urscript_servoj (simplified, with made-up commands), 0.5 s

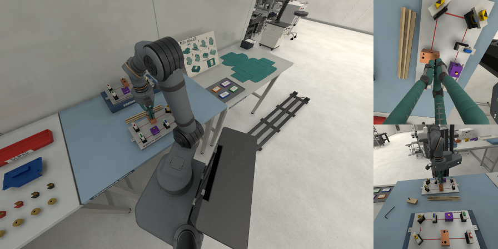R joints 88 -67 12 114 -17 63 -153, 349 -264 86, 0 0 -100, -91 -42 0, 8. Torso joints 702. Base. Camera -32 101 666, 22 -54 -81, -92 -38 0
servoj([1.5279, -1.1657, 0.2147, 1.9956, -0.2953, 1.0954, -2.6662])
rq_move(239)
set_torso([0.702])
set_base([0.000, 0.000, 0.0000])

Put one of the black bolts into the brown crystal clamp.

servoj([1.5339, -1.1730, 0.2350, 2.0200, -0.2779, 1.0396, -2.6481])
rq_move(255)
